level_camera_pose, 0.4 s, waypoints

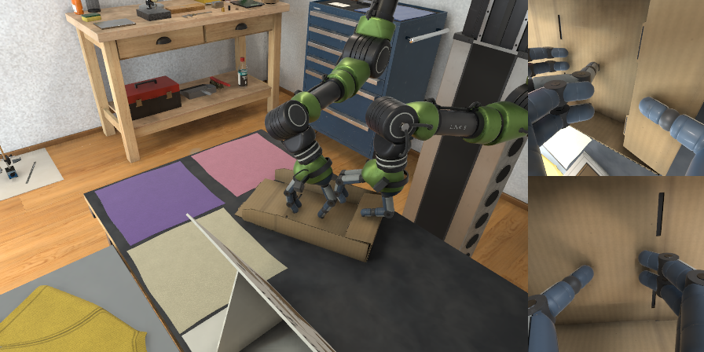R 117 598 709, 0 100 0, -90 0 43, 46, tips 0 -32 146, 12 31 147, -12 31 146. L 206 551 663, -42 88 20, 80 47 -38, 41, tips 0 30 130, 12 -28 131, -12 -27 130. Base. Camera 617, 1 58 82, 100 -1 0
R529649427500600500410500543046t500500500i500500500m500500500 L552638416458588520580547462041t500500500i500500500m500500500 B500500500

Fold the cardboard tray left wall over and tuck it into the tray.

R529652428500600500410500543057t500495501i500504502m500507502 L552639416458588520580547462044t500502501
